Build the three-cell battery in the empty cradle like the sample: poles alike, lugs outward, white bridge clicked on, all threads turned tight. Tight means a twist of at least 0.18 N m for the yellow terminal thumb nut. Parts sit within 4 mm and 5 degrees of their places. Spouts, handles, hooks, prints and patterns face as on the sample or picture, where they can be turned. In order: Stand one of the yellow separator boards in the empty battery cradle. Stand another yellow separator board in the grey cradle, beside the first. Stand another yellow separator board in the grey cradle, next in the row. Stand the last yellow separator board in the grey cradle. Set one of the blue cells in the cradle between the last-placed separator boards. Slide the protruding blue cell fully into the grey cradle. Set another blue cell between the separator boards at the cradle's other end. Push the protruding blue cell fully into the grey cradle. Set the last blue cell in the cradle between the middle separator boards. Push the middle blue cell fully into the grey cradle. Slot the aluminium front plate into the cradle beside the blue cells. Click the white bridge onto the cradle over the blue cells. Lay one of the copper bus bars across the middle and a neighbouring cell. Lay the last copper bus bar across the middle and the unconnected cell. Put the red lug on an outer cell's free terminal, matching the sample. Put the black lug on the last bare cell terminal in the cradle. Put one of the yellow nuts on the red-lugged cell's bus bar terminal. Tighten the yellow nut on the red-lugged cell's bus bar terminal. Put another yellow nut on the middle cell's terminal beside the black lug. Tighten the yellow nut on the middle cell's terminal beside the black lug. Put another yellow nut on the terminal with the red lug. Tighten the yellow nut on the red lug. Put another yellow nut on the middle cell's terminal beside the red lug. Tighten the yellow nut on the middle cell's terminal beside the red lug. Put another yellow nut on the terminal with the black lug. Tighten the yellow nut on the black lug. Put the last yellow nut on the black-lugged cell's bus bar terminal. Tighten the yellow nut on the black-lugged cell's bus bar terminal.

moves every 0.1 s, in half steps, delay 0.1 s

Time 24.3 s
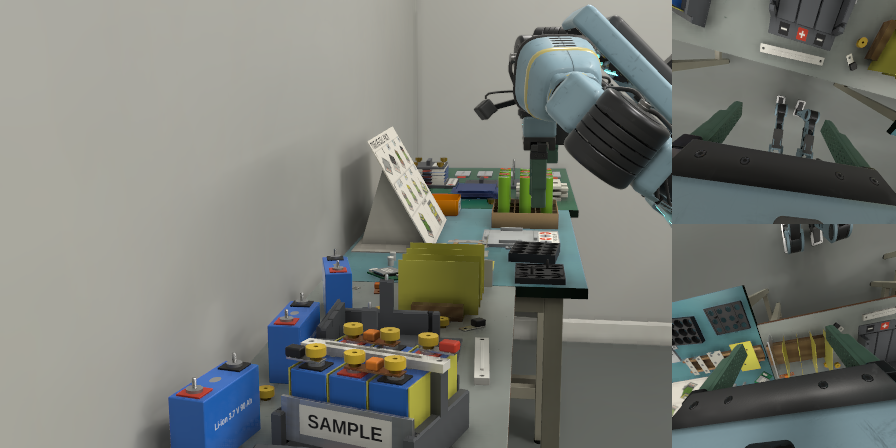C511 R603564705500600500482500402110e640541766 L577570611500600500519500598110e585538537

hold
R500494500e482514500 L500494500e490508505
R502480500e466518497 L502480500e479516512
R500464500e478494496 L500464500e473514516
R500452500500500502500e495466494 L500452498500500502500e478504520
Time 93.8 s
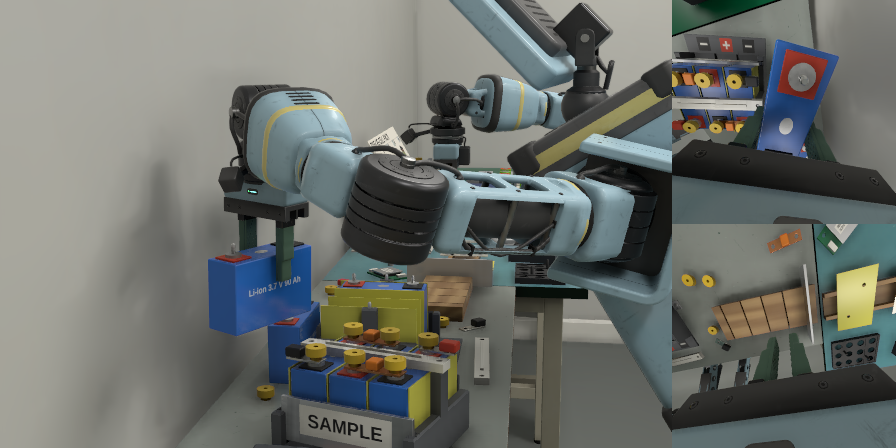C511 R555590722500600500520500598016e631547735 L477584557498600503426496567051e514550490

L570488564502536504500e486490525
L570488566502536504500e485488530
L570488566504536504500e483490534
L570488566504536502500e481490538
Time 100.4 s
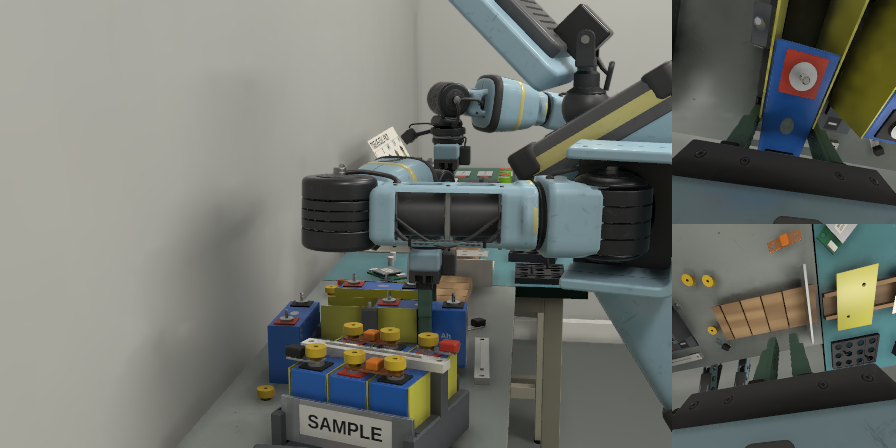C511 R555590722500600500520500598016e631547735 L535620610500600500520500598061e500560541

L526502496
L543502492e501494516
L557504489
L563504488
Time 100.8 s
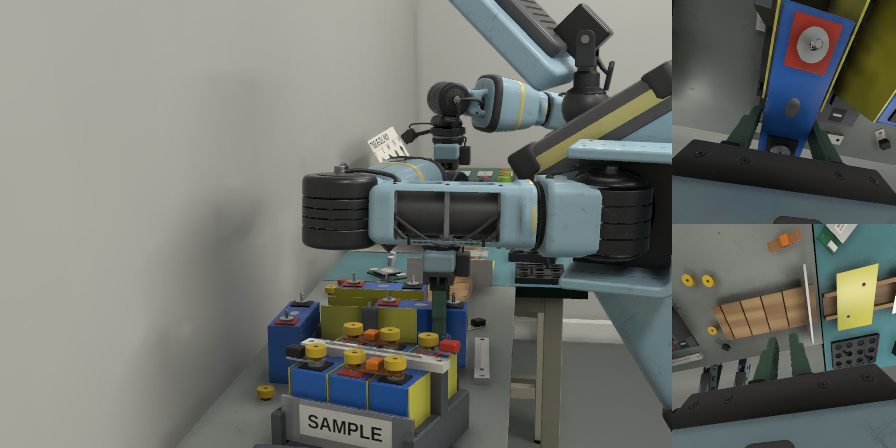C511 R555590722500600500520500598016e631547735 L542620609500600500520500598061e500560543

L561506488
L547504490
L530502493
L514500497
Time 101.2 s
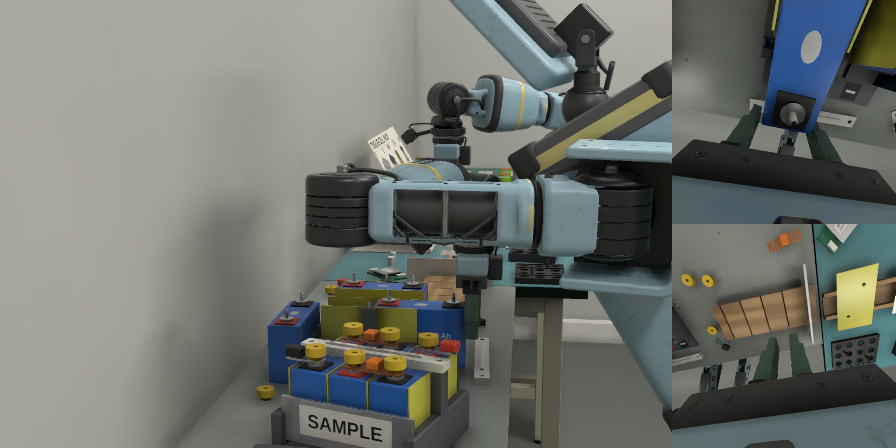C511 R555590722500600500520500598016e631547735 L554621607500600500520500598061e501561549

hold
hold
L500500500500500500460
L500500500500500500460
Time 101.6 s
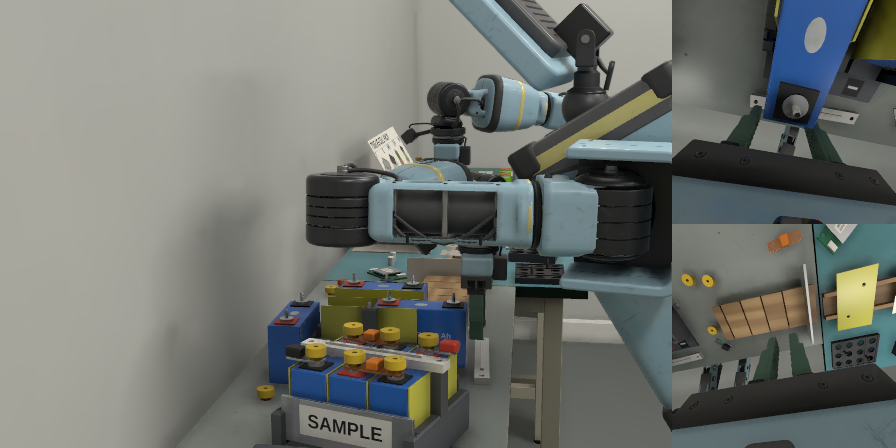C511 R555590722500600500520500598016e631547735 L555621606500600500520500598061e501561550

L500500500500500500460
L500500500500500500472
hold
hold
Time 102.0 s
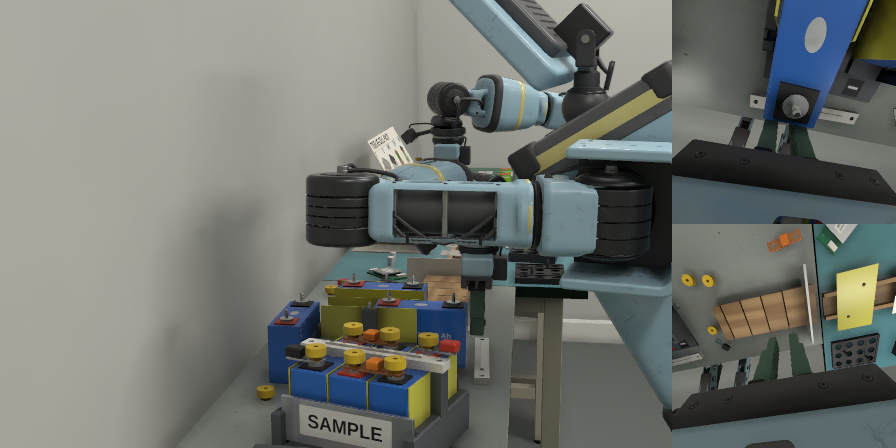C511 R555590722500600500520500598016e631547735 L555621606500600500520500598017e501561550

L498500500
L486500503
L470500507
L457500508
L447500511
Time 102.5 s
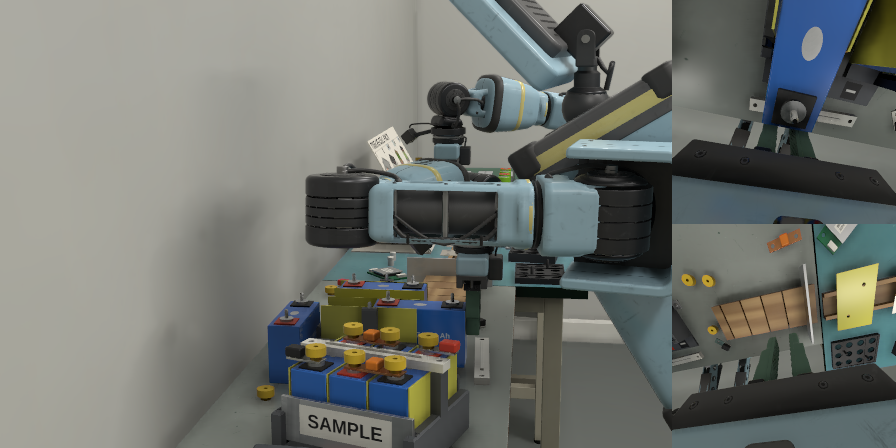C511 R555590722499600500520500598016e631547735 L552621607500600500521500598017e501561548

L443500511
L443500511500500500500e498494476
R500500500 L451500508e498492480
L459500508
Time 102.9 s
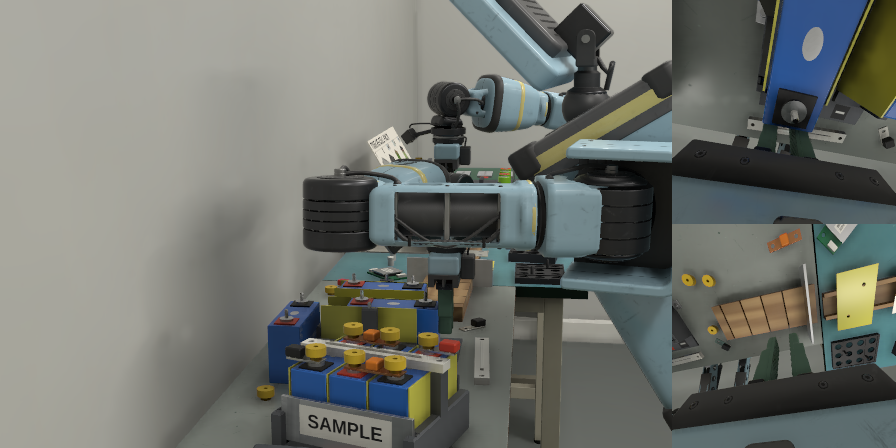C511 R555590722499600500520500598016e631547735 L541621609500600500521500598017e500561543

L468500507
L474500504
L484500503
hold
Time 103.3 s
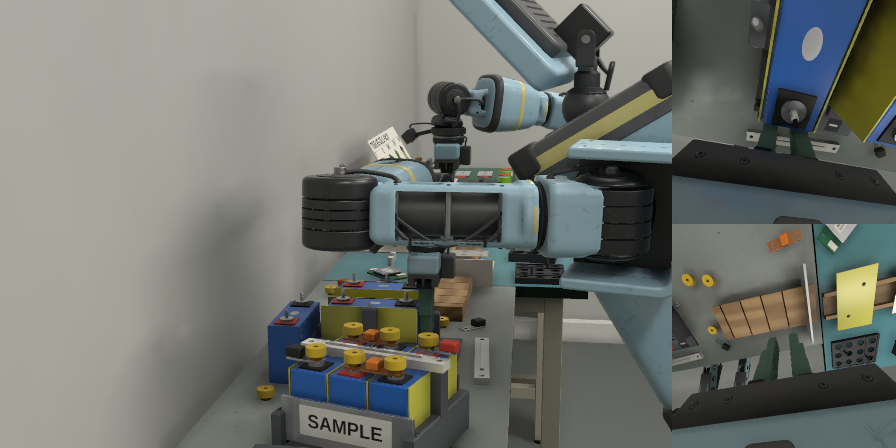C511 R555590722499600500520500598016e631547735 L534621611500600500521500598017e500560541

hold
hold
L504494500
L512482499
L514454499
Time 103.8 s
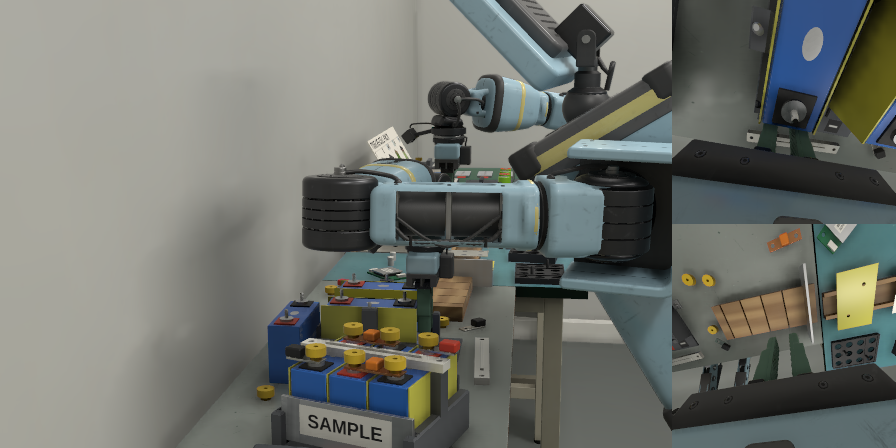C511 R555590722499600500520500598016e631547735 L534621610500600500521500598017e500560541

L508426497
L498406498500504500500
Re500500500 L488406499500510498540e505446489
L474438500500522498540
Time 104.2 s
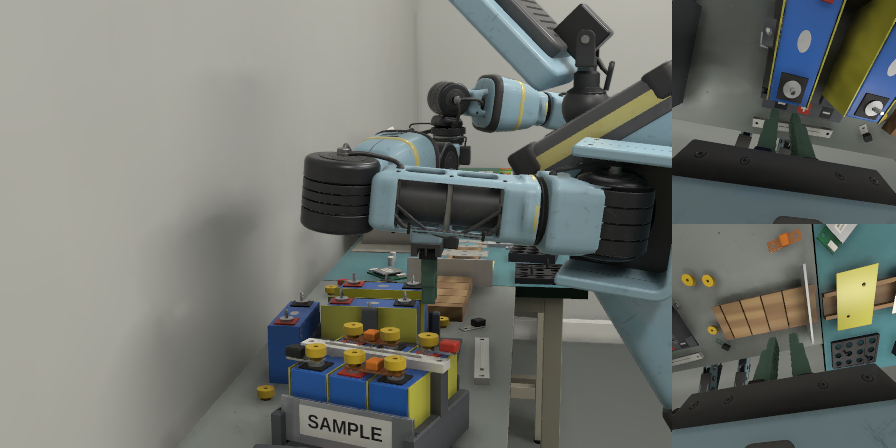C511 R555590722500600500520500598016e631547735 L536607610500600500522500598017e500552540

L462476499500532500540
L456498498500536500535
L454500498500538500500
L456500498500538500500
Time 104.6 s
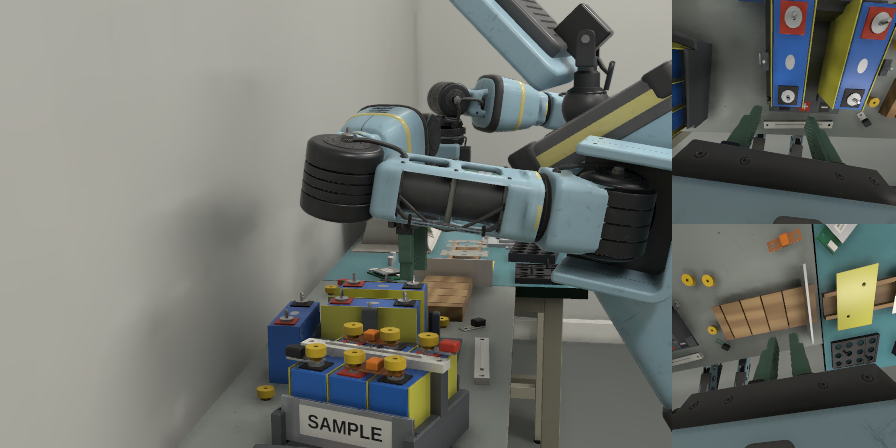C511 R555590722500600500520500598016e631547735 L528598610501600500541499591068e501549537

L456500500500536502500
L454502500500536502500
L454502500500538500500
L456500498500538500500
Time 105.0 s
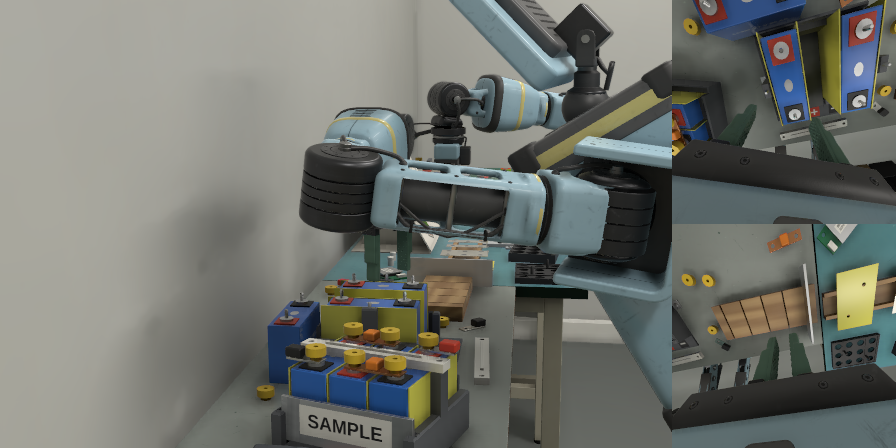C511 R555590722500600500520500598016e631547735 L519598610500600500565500576074e500552534

L456500498500536502500e499502492
Re502496500 L454500498500536502500e499498492
L454498500500538500500
L454498500500538500500
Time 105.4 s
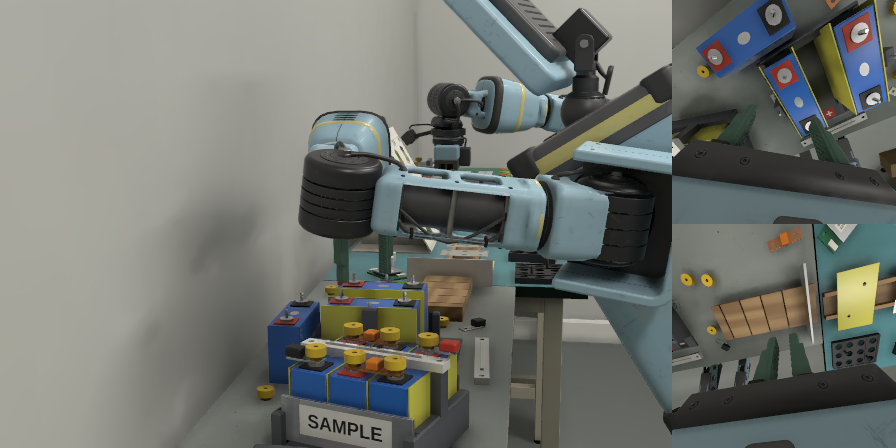C511 R555590722500600500520500598016e631548735 L509599610500600500583500556074e500553532

L456506498500536500500
L456500500500536500500
L456500500500538500500
L456506500500538502500
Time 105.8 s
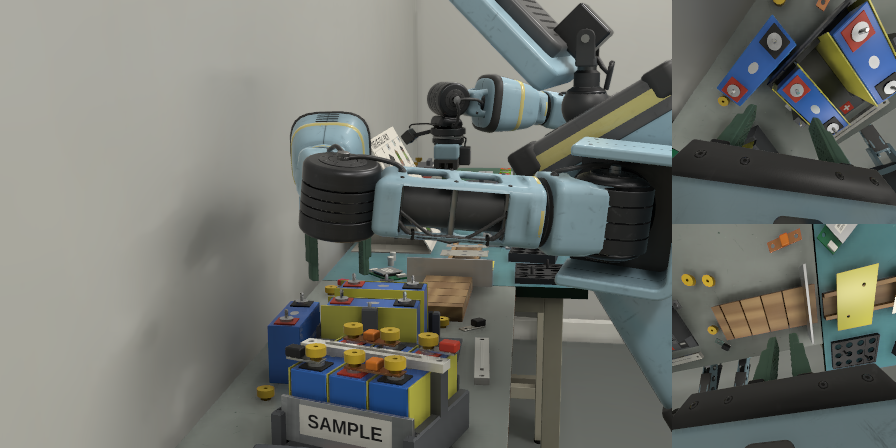C511 R555590722500600500520500598016e631546735 L499599610501600500595499531074e500554532

L456512498500536502500
L456518498500536500500
L456524500500538500500
L460526500500534500500e500504502
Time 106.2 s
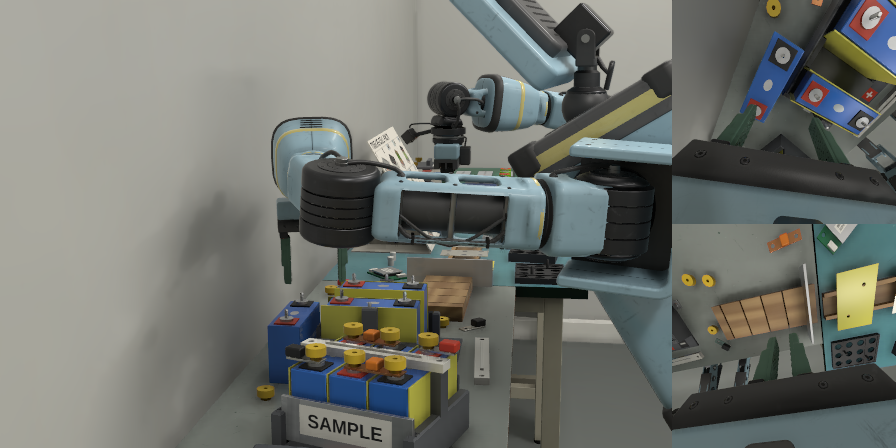C511 R555590722500600500520500598016e631546735 L489601609501600500600499504074e500556533

L464524499500528502500e500504502
L474516498500520502500
L484510501502514500500
L492504501
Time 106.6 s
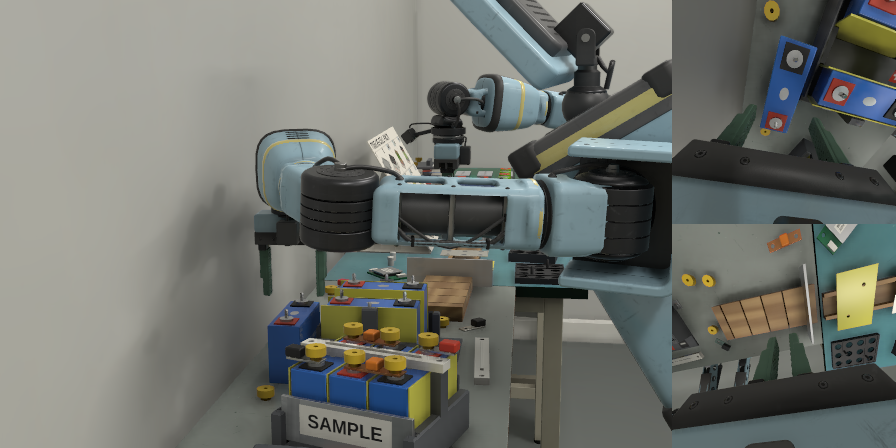C511 R555590722500600500520500598016e631546735 L482606609500600500598500483074e500558534

L498502500500502500500
hold
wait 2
L500512502
L500526504500500502500
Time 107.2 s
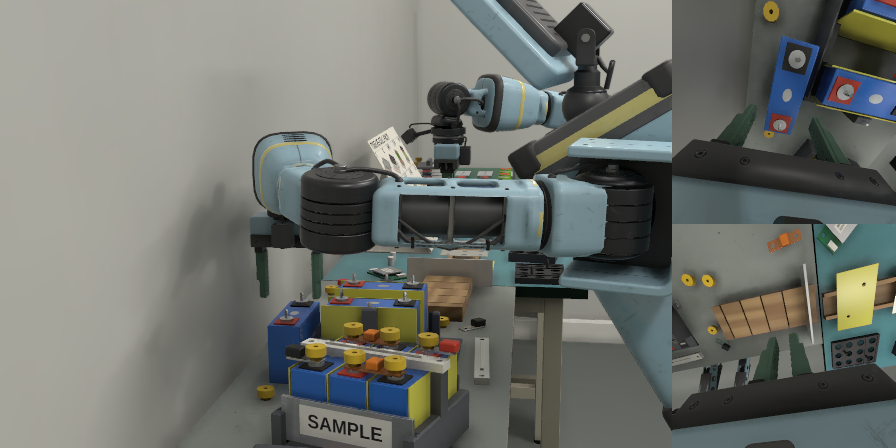C511 R555590722500600500520500598016e631546735 L481606609501600500598499480074e500558534

L501540506
L501548506
L502552504
L500548500
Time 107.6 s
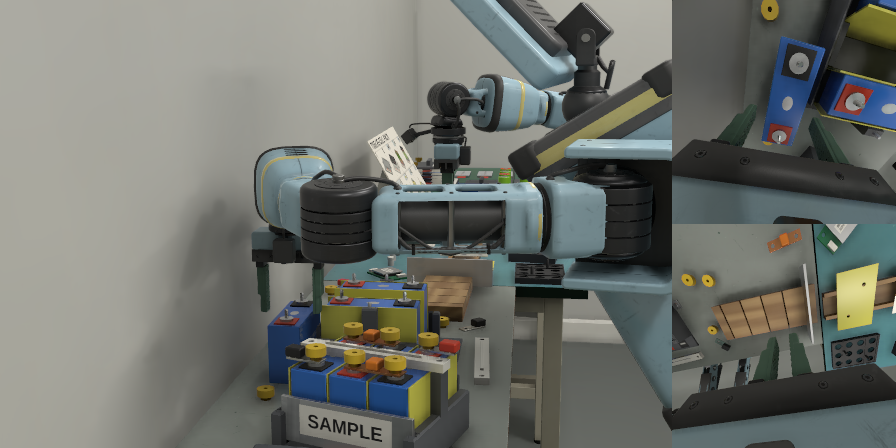C511 R555590722500600500520500598016e631546735 L481614611500600500598500479074e500562535

L500538500
L500528500
L500514500
L500504500
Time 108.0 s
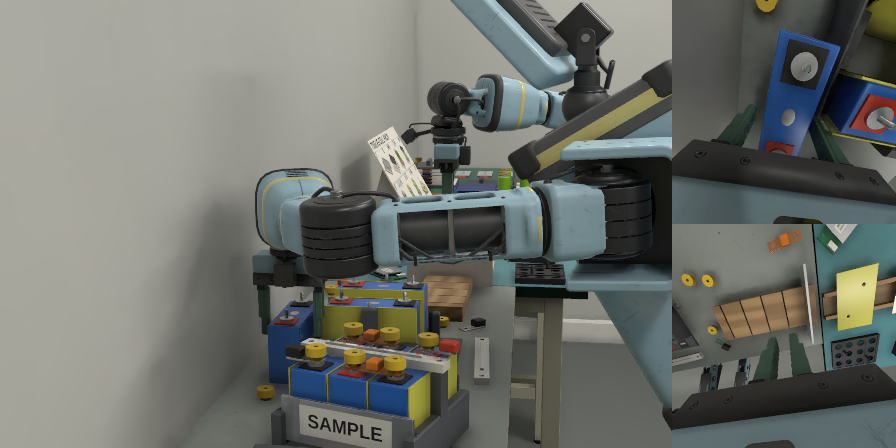C511 R555590722500600500520500598016e631546735 L481623611500600500598500479074e500567535

hold
L500500500500500500460
L500500500498500500460
L500500500498500500460
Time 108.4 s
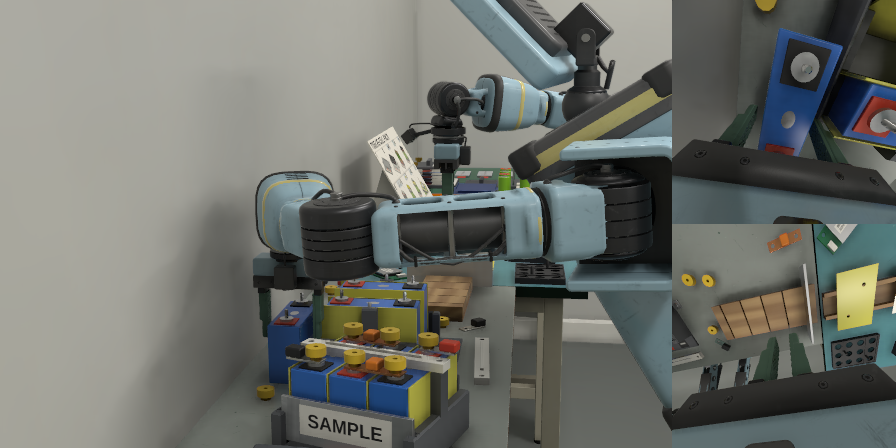C511 R555590722500600500520500598016e631546735 L481623611500600500598500479065e500567535

L500500500500500500460
L498500500500500500490
L498500500500500500490
L500500500500500500490
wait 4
L498484500e500486496
L500466500e498476500
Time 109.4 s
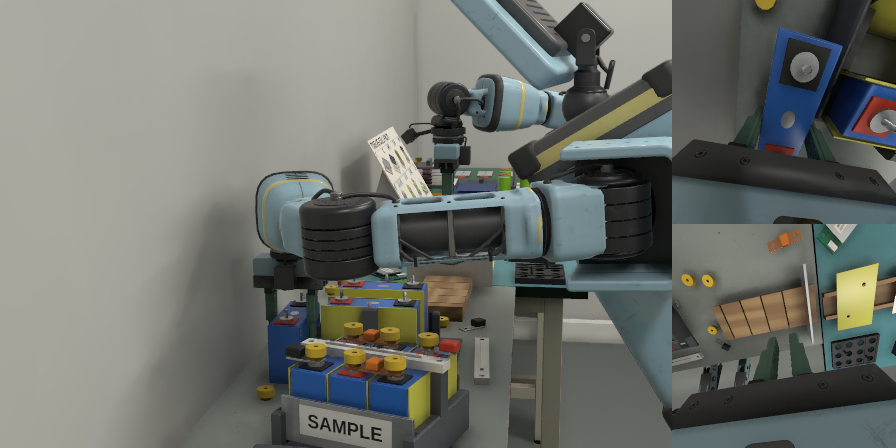C511 R555590722500600500520500598016e631546735 L481623611500600500598500479051e500567535

L500432502e500464498
L502404504e500456500
L500378502e502446500
L502376500e504446500
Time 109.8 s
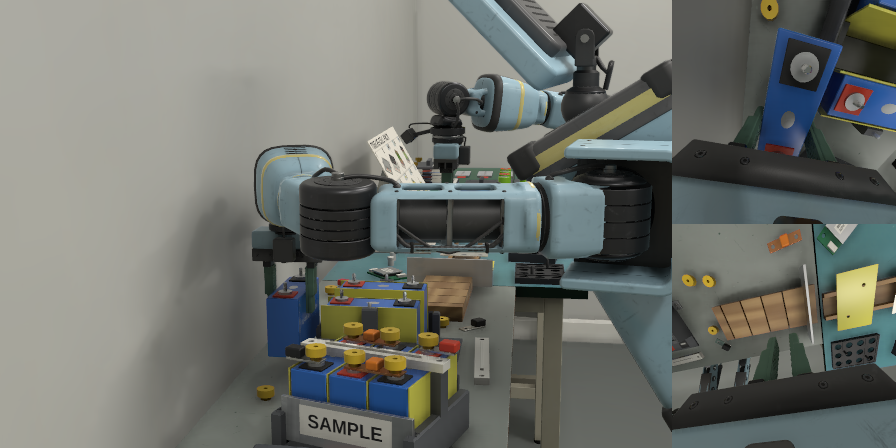C511 R555590722500600500520500598016e631546735 L481610610500600499598500479051e500561535

L502374502e505444508
L508390501502496500500e507448507
L523416506502482500500e507456507
Re500500500 L539452511502470498500e504474502
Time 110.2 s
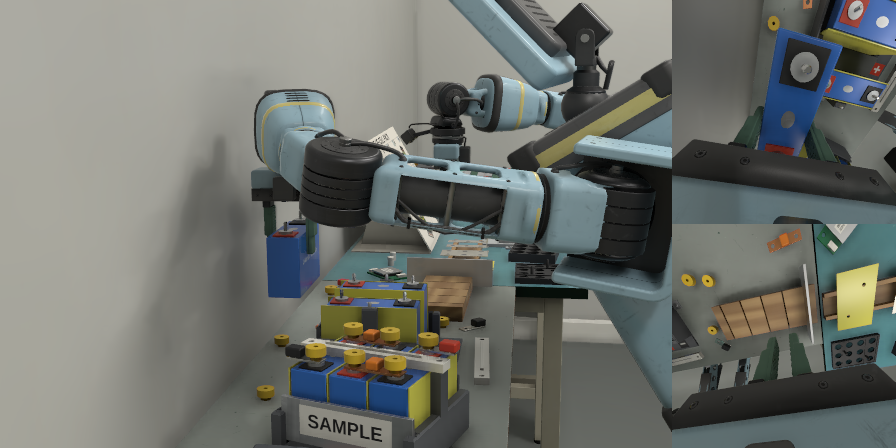C511 R555590722500600500520500598016e631546735 L482586611500600499598500482051e501550537

L549482510502464496500e502490500
L549488510502462496500e502492498
L549490510502462496500e502496496
L549492512502464496500e502498496
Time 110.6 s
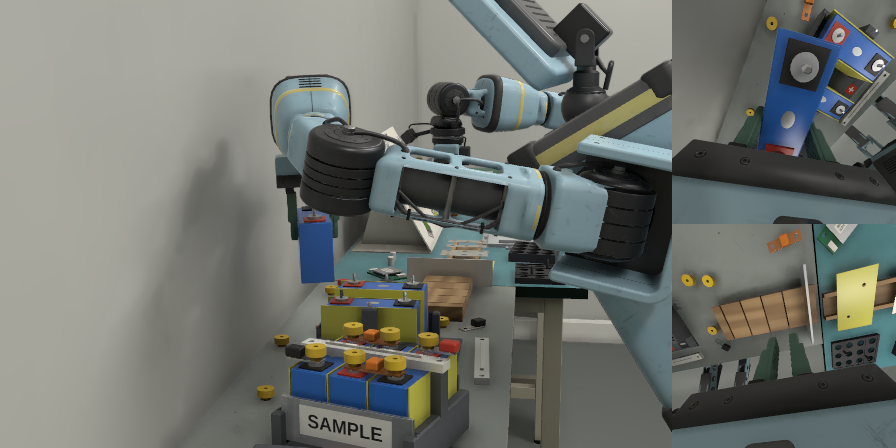C511 R555590722500600500520500598016e631547735 L492584613503600499600497510051e501546538

L549490512504464496500e502492496
L547492510504462496500
L547490510504462498500
L549494512502464498500
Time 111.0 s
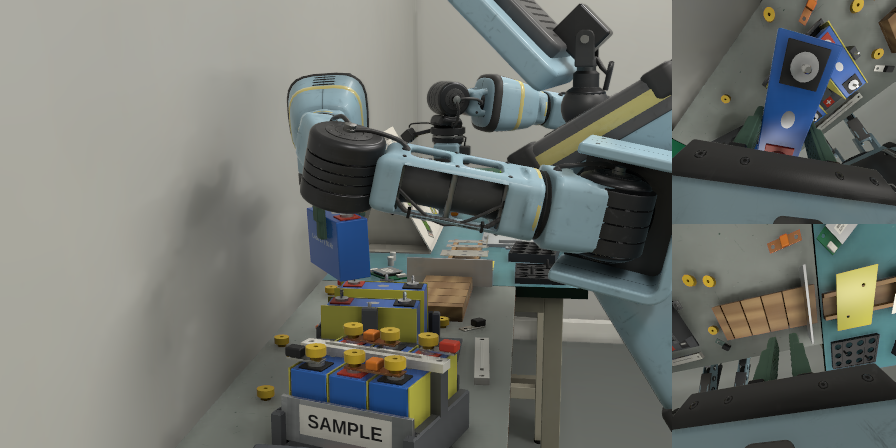C511 R555590722500600500520500598016e631547735 L502583615505600502593494537051e501545538

L549492512504464498500
L547490512504462496500
L547490510504462496500
L547492512504464498500
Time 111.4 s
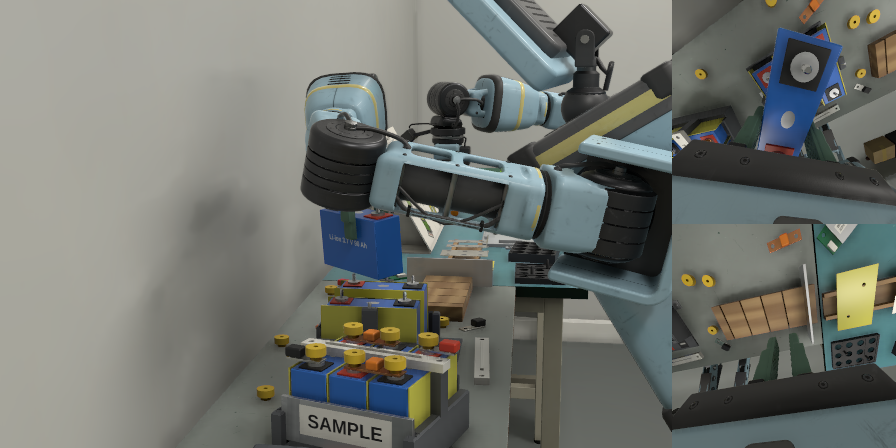C511 R555590722500600500520500598016e631547735 L513583617507600505579492561051e502545538

L547492512504464500500
L547492512504462500500e505482506
L547498512506462497500e505484506
L547504510506464497500e502490502
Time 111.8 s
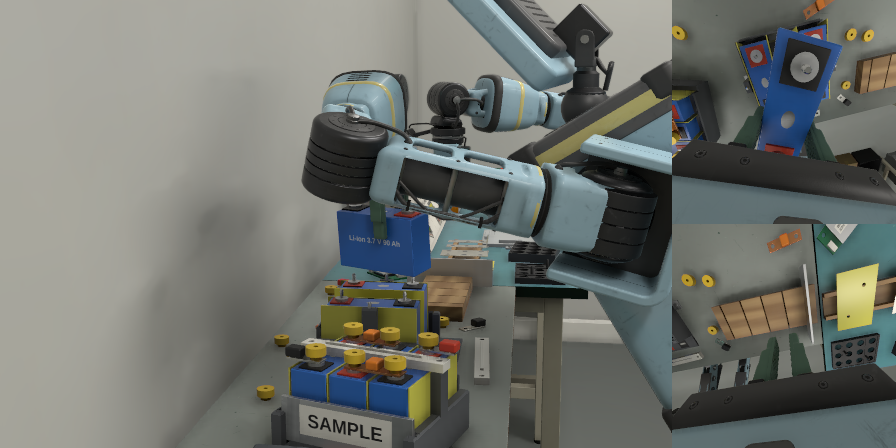C511 R555590722500600500520500598016e631547735 L523584620506599509559489580051e502543540

L545510510504464500500e501496508
L545514510504464500500e503492514
L543520510504466500500e503492512
L537518509504470500500e503494514
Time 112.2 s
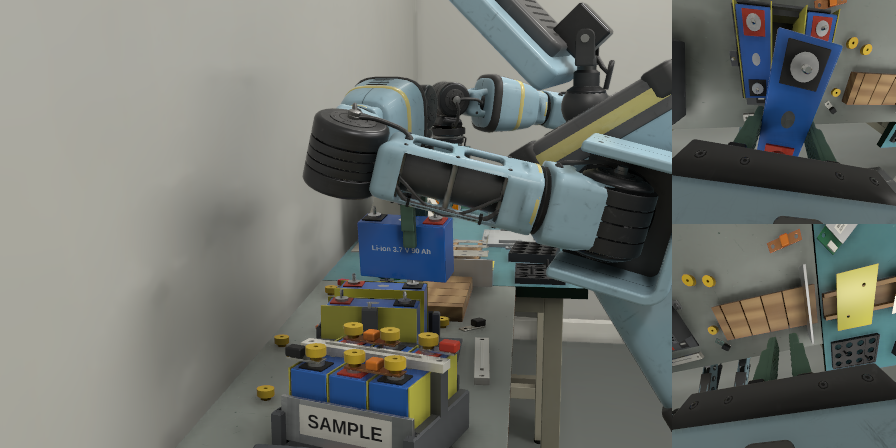C511 R555590722500600500520500598016e631546735 L533588622505599513535486593051e502542542

L525510506504478500500e501500508
L514504503502486500500e501500506
L506498501e503494506
L504494502e502492502
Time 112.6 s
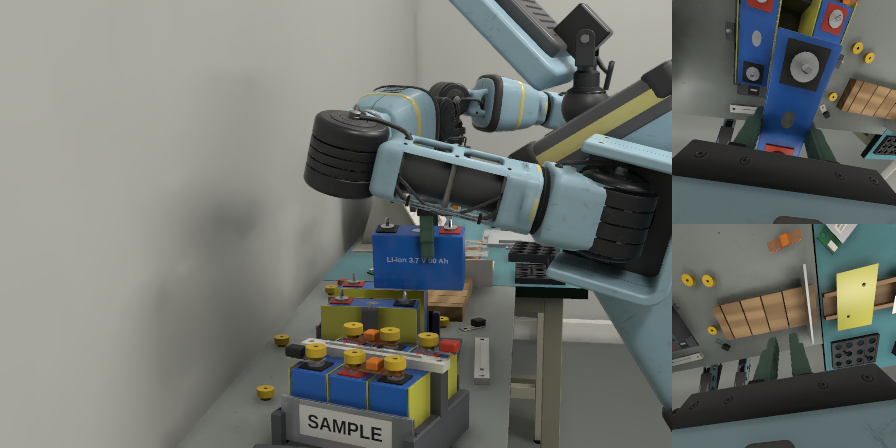C511 R555590722500600500520500598016e631547735 L538592623504599515521485597051e503542544

L502492500e502494500
L500492498502500502500e502496500
L500490500502500504500e502492500
Le502494502
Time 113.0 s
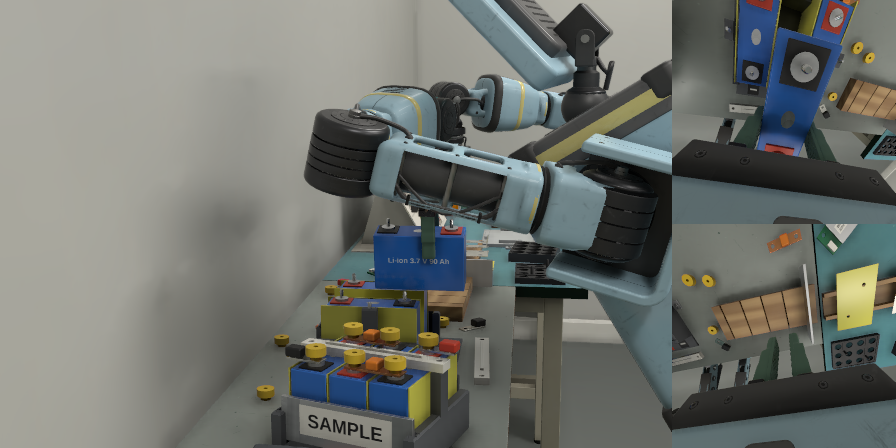C511 R555590722500600500520500598016e631547735 L538592623504599515521485597051e503542544

hold
hold
L500500498
L502512496502498502500
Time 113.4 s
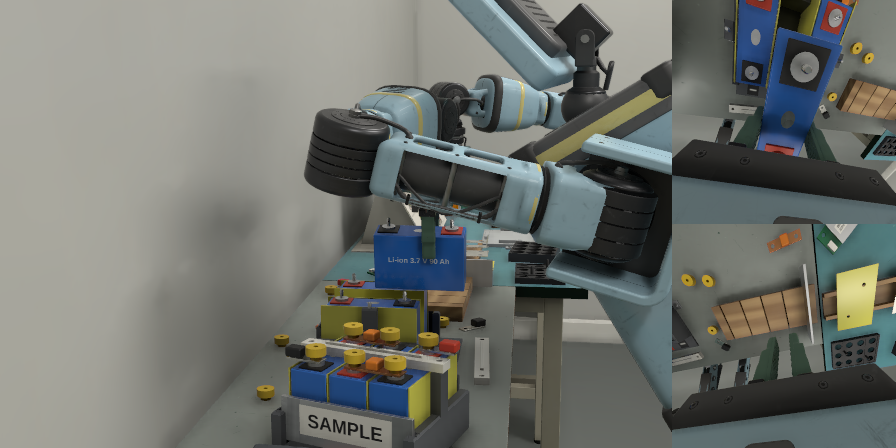C511 R555590722500600500520500598016e631547735 L538592623503599515521485597051e503542545

L501514494
L499508492
L499500490
L497494488
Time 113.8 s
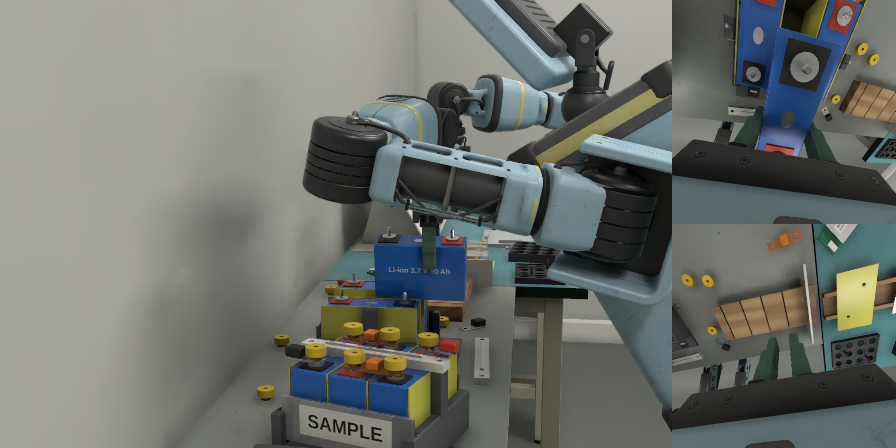C511 R555590722500600500520500598016e631547735 L538596622503599516520484597051e502544544

L497492494496500502500
L500494502492500503500
L503496506486500505500
L503496508484500505500
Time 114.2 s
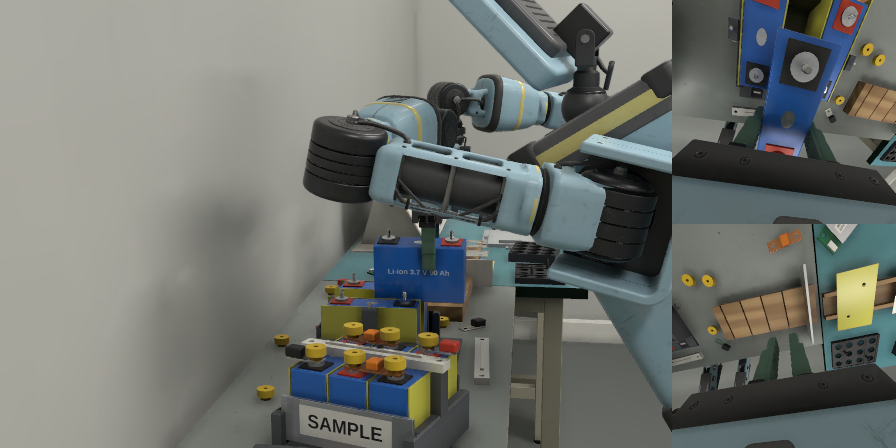C511 R555590722500600500520500598016e631547735 L538596622502599512520488597051e502544544

L503500508484498505500
L503504508488500503500
L503514506494500503500e504502520
L500522504498500502500e501508512
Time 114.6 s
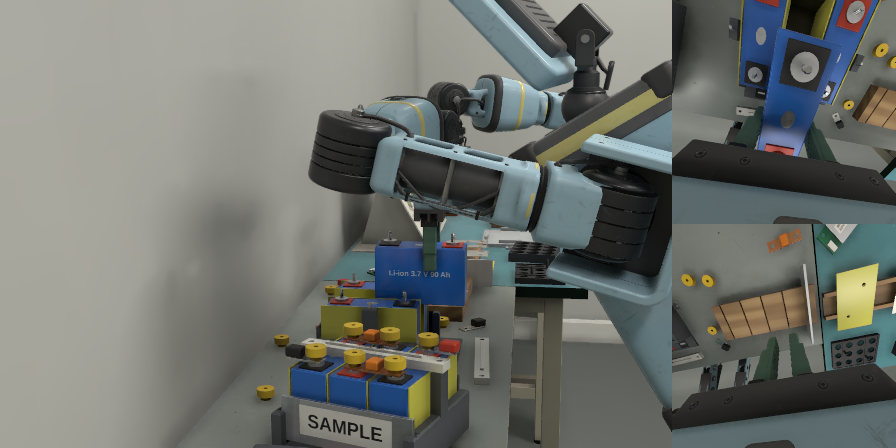C511 R555590722500600500520500598016e631547735 L538599623500600501520499598051e504542552

L500532502e499512506
L500540502e499518508
L500548500e496524504
L500550500e497524506
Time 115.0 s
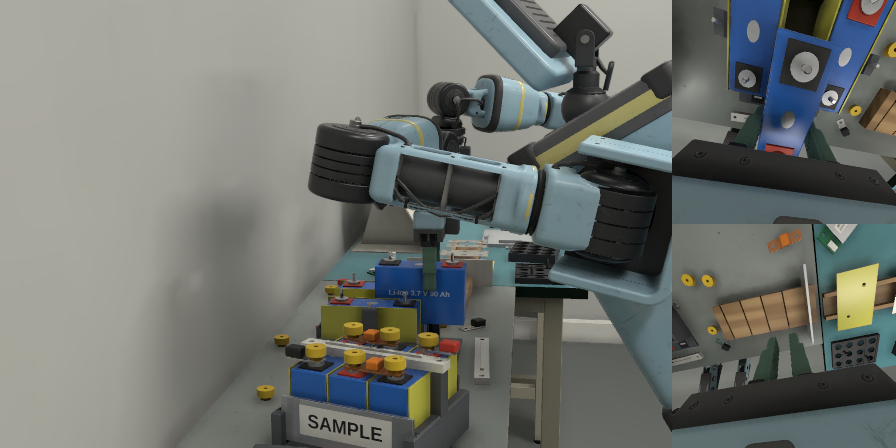C511 R555590722500600500520500598016e631547735 L538608624500600500521500598051e503546554

L500542500e498520504
L500528500e498516502
L500516500e500510504
L502510500e500508504
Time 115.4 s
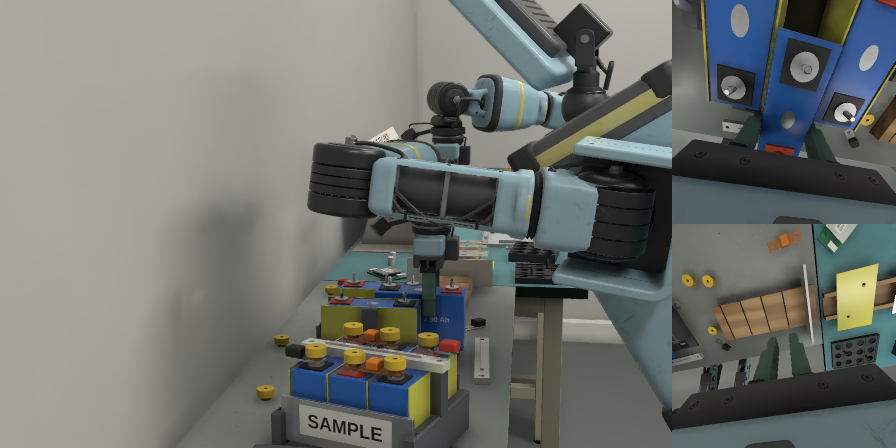C511 R555590722500600500520500598016e631547735 L538618624500600501521499598051e503552555

L502502500e500500502
Le500498500
hold
hold
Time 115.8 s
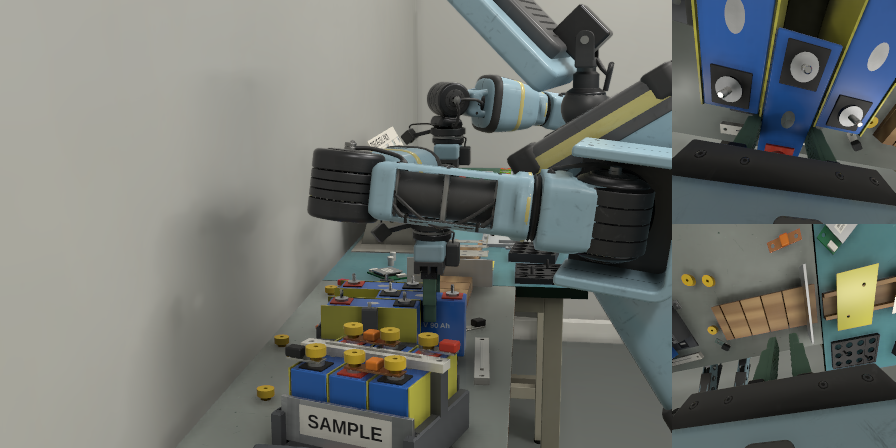C511 R555590722500600500520500598016e631547735 L538620624500600500521500598051e503554555

hold
hold
L500500500500500500510
Le502490502
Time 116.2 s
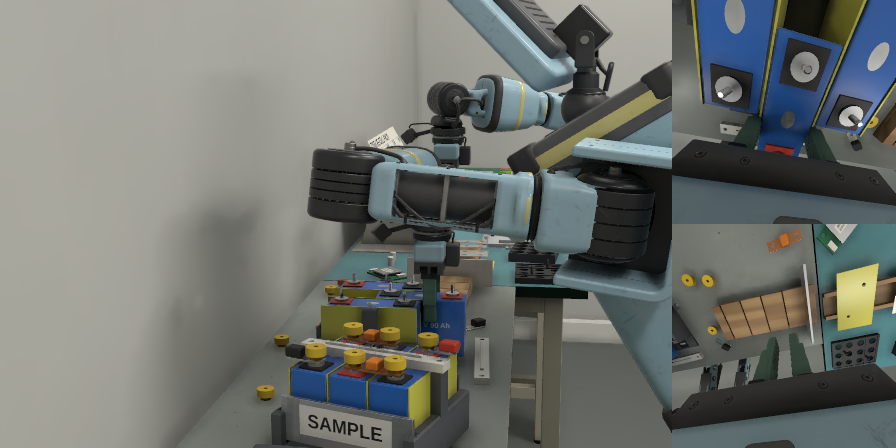C511 R555590722500600500520500598016e631547735 L538620624500600501521499598052e503554555

hold
hold
hold
hold
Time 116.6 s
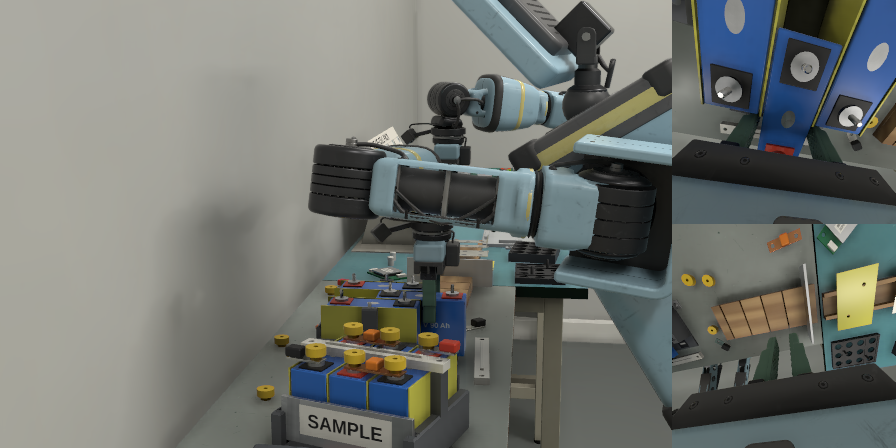C511 R555590722500600500520500598016e631546735 L538620624500600501520500598061e503552555

hold
L510502497
L522502494
L539504492
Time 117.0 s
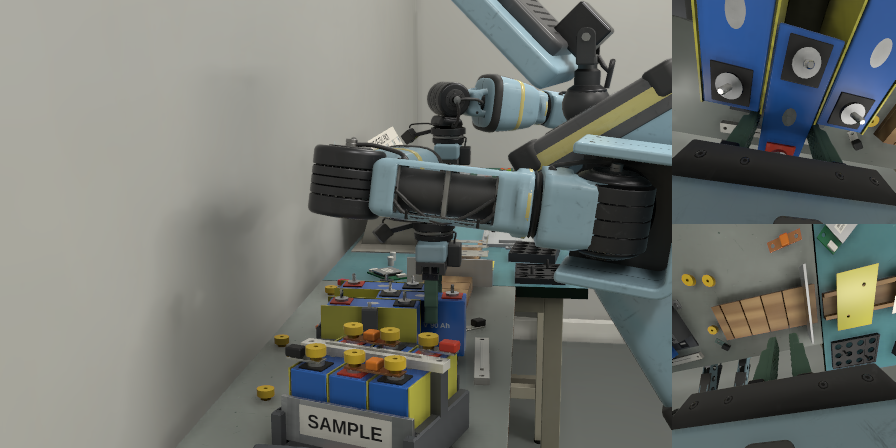C511 R555590722500600500520500598016e631546735 L540620623500600501520499598061e503553555

L555504489
L561506488
L555506489
L541504492
